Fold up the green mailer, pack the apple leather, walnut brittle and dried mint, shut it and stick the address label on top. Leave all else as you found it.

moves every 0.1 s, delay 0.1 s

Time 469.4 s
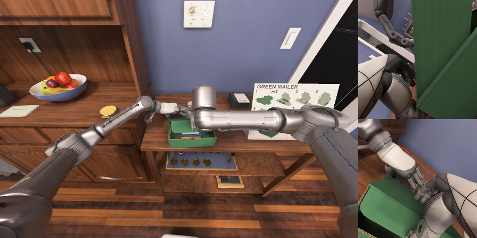C542 R512603363500600501495499600071t511505634i525592636m506594635r489595632e600562310 L499623392546584529411545510053t513483634i525415635m506415635r489414631e399593310

R501514499505500501500i500501500m500501500e499513498
R501512496506500501500t501504501i500503500m500503500r500502500
R501512493506500501500i500504500m500503500
R501512491505500501500t501505501r500501500
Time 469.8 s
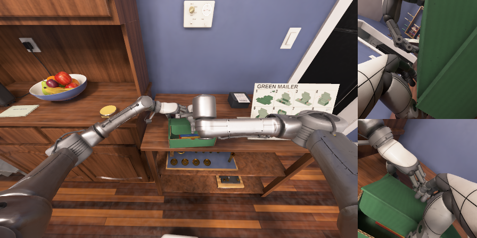C542 R512609364498600509495491599078t511502634i525595635m506597635r489600632e601566309 L499623392546584529411545510053t513483634i525414635m506415635r489414631e399593310

R501510491504500501500t501507500m500501500r500499500 Li501500500
R501509492t500505500i500497500m500497500
R500507494t500507500i500492500m500493500r500495499
Rt500507501r500493499
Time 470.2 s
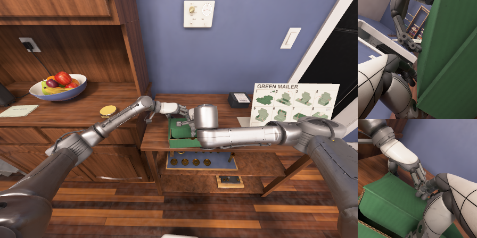C542 R512611361497599515496485599083t511503634i525600635m507603635r489599632e602570307 L499623392546584529411545510053t513483634i525414635m506415635r489414631e399593310

Rt500507501
Rt500507501r500499500
hold
R500505497498500499500t500506500i499495500m500494500
R500506492497499498500t500502500i500498500m500498500
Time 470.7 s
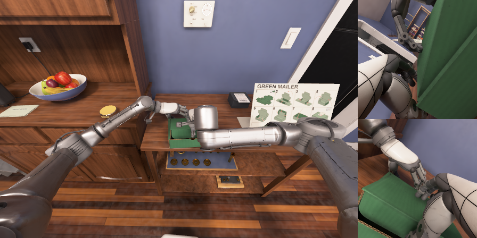C542 R512611361497599515496485599082t511502634i525598635m506602635r489596631e602571307 L499623392546584529411545510053t513483634i525414635m506415635r489414631e399593310

R500506488494498497500t500499500i500501500m500501500
R500505490491498497500r500501500
R500503494490499498500t500500501i500499500m500499500
R499502497490500499500t500499500i500499500m500499500r500502500 Li499500500
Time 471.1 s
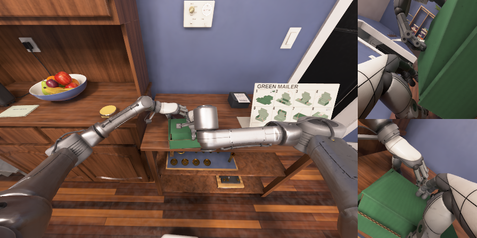C542 R512612358499599510493490599087t510501634i525601634m507606634r489597631e602570307 L499623392546584529411545510053t513483634i525414635m506415635r489414631e399593310

R500503498491500500500t500497500i500501501m500500501r500503500
R500505498492500500500t499494500i500506501m500503501r500508500
R500505498494500499500t499495499i500508500r500510500
R499506498496500499500t500498500i500504500e494501503
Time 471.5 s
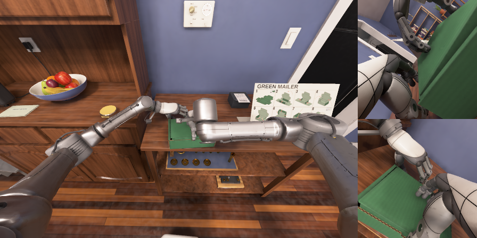C542 R512613357500600499493501600092t510497634i525604635m506608635r489601631e602568308 L499623392546584529411545510053t513483634i525414635m506415635r489414631e399593310

R500508499m500502501r500503500e495502502
R500507499
hold
Rm501502501
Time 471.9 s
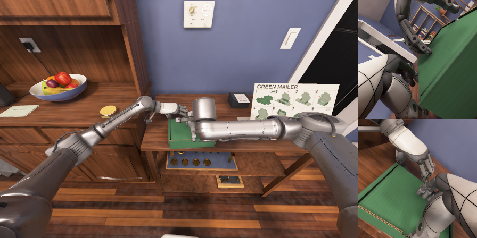C542 R512614357500600497493503600097t510495634i525608635m506609635r489608631e601567309 L499623392546584530411545510053t513483634i525414635m506415635r489414631e399593310

hold
hold
R500500498 L487487501
R501493498498499500500m501503501 L474475503500499501500e498483508
R501480498502498501500 L470470500497497505500
